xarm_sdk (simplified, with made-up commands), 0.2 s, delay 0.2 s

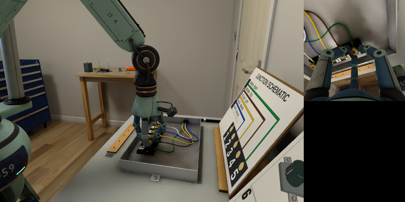R 463 163 40, 1 0 -100, -81 -58 -1, 22, tips 0 -20 147, 17 10 147, -16 10 146. Base. Camera 622 -348 343, -26 91 -31, 96 26 -3
arm.set_servo_cartesian([462.6, 163.0, 39.8, -179.7, -0.1, -54.5])
arm.set_gripper_position(134)
arm.move_thumb(0.0, -19.8, 147.3)
arm.move_index(16.7, 9.6, 147.0)
arm.move_middle(-15.8, 9.7, 146.3)
base.move(0.0, 0.0, 0.0)

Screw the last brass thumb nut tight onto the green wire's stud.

arm.set_servo_cartesian([462.6, 163.0, 45.3, -179.7, -0.1, -31.2])
arm.set_gripper_position(142)
arm.move_thumb(0.0, -20.1, 146.3)
arm.move_index(17.6, 10.3, 147.0)
arm.move_middle(-16.3, 10.2, 146.3)
